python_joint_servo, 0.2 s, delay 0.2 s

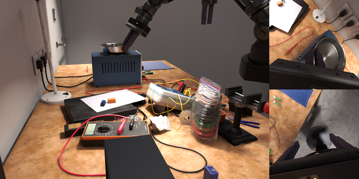R joints -63 20 -23 94 -8 80 42, 390 36 296, 0 0 -100, 0 -100 0, 110. L joints -23 40 -62 83 6 31 55, 636 517 185, 39 43 -81, 92 -23 32, 6. Torso joints 581. Camera 31 1357 335, 52 -79 -33, -84 -54 0
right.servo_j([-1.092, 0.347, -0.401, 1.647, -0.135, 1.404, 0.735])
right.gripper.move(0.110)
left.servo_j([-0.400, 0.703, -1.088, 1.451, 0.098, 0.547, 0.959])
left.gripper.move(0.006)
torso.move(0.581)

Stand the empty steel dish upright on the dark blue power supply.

left.servo_j([-0.402, 0.701, -1.089, 1.453, 0.099, 0.543, 0.960])
left.gripper.move(0.033)
